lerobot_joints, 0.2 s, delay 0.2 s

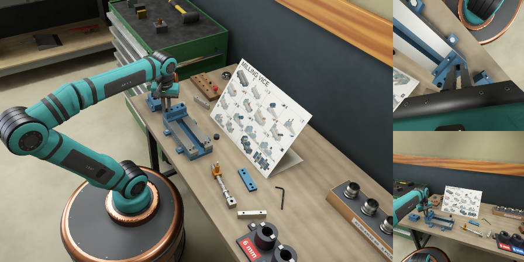R joints -14 -35 131 -1 85 -42, 297 58 920, 0 -1 -100, -83 56 0, 10. Camera -142 -941 1842, 36 62 -70, 87 -50 1
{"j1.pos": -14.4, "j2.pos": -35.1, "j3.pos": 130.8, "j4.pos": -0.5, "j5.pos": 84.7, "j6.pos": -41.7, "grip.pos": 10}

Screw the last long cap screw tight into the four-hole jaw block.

{"j1.pos": -14.1, "j2.pos": -35.0, "j3.pos": 130.8, "j4.pos": -0.1, "j5.pos": 84.7, "j6.pos": 17.6, "grip.pos": 0}
